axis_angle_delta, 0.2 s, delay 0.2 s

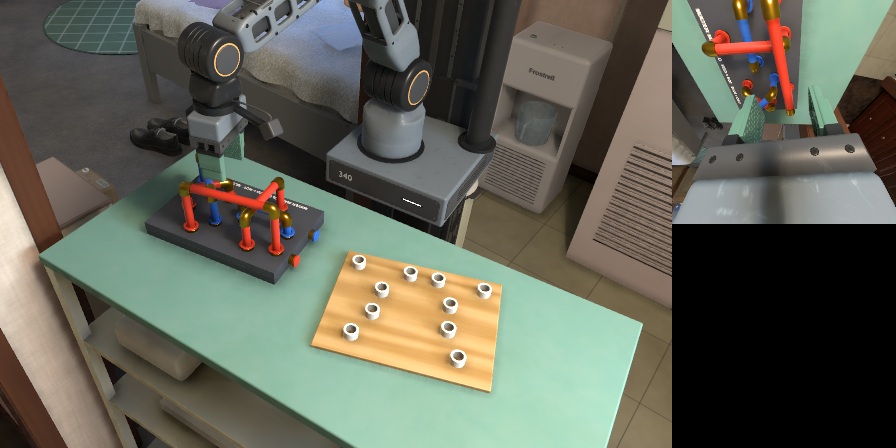R 541 -72 1068, 1 0 -100, 97 24 1, 56. Base. Camera 1107 490 1623, -64 -39 -66, -54 84 3

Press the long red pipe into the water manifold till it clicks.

position: 0.0 0.0 1.0; gripper: 9.4
base: 0.0 0.0 0.0
